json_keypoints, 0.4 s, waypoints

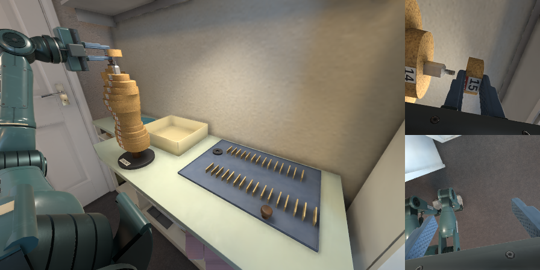R 300 -358 222, 0 0 -100, 0 -100 0, 110. L 311 707 461, 100 9 -1, 1 0 100, 21. Base. Head 42 26. Camera 98 62 429, 67 60 -44, 67 -74 0
{"right": {"points": [300.6, -358.1, 341.7, 300.5, -293.3, 221.6, 300.4, -423.3, 221.8]}, "left": {"points": [191.3, 695.6, 461.6, 310.9, 706.6, 481.0, 310.6, 706.8, 440.1]}, "base": [0.0, 0.0, 0.000], "head": [0.734, 0.453]}

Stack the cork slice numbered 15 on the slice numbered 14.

{"left": {"points": [191.0, 695.0, 445.5, 310.7, 705.9, 462.5, 310.4, 706.1, 426.6]}, "base": [0.0, -0.6, 0.000], "head": [0.732, 0.454]}
